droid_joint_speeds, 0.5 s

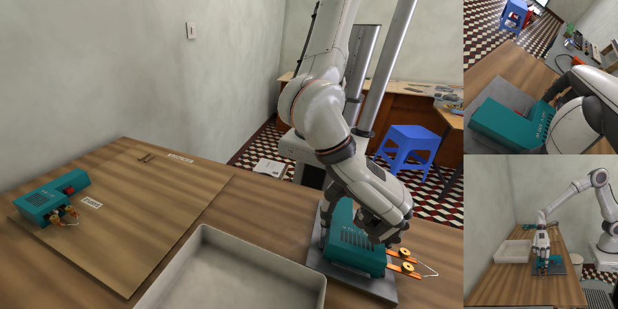R joints -9 21 107 24 72 -134, 520 215 64, -2 1 -100, -14 99 1, 63, tips 21 9 177, 22 122 178, 9 64 89, -15 61 79, -31 59 72. Torso joints 479. Base. Camera 925 174 433, -71 -48 -51, -57 82 0

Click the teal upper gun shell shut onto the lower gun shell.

[0.00, 0.03, 0.01, 0.03, -0.03, -0.02, 0.65, 0.000, 0.005, -0.002, 0.000, -0.005, -0.003, 0.000, 0.000, 0.000, 0.000, 0.000, 0.000, 0.000, 0.000, 0.000, -0.001, 0.000, 0.000, 0.000]
